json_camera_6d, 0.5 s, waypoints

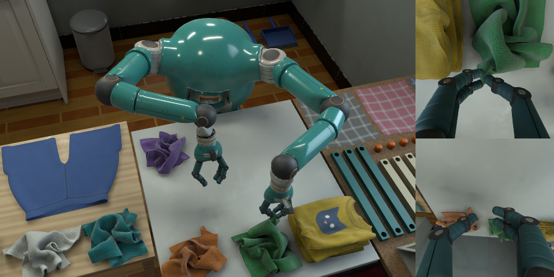R 10 134 1273, 9 85 52, 91 -28 30, 27, tips 0 -23 145, 12 21 146, -12 22 146. L 213 239 1260, 0 69 73, -96 21 -19, 0, tips 0 8 143, 12 -9 145, -12 -9 145. Base. Camera 1993, 2 -61 -79
{"right": {"position": [0.010, 0.134, 1.273], "rotation": [-0.402, -0.446, 0.800, 0.912, -0.276, 0.305], "gripper": 0.027, "thumb": [0.000, -0.023, 0.145], "index": [0.012, 0.021, 0.146], "middle": [-0.012, 0.022, 0.146]}, "left": {"position": [0.213, 0.239, 1.260], "rotation": [0.280, 0.697, -0.660, -0.960, 0.205, -0.190], "gripper": 0.000, "thumb": [0.000, 0.008, 0.143], "index": [0.012, -0.009, 0.145], "middle": [-0.012, -0.009, 0.145]}, "base": [0.000, 0.000, 0.000]}

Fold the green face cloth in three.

{"right": {"position": [0.010, 0.134, 1.273], "rotation": [-0.402, -0.446, 0.800, 0.912, -0.276, 0.305], "gripper": 0.027, "thumb": [0.000, -0.023, 0.145], "index": [0.012, 0.022, 0.146], "middle": [-0.012, 0.021, 0.146]}, "left": {"position": [0.226, 0.193, 1.252], "rotation": [0.278, 0.638, -0.718, -0.960, 0.205, -0.189], "gripper": 0.000, "thumb": [0.000, -0.002, 0.139], "index": [0.012, -0.001, 0.142], "middle": [-0.012, 0.000, 0.141]}, "base": [0.000, 0.000, 0.000]}
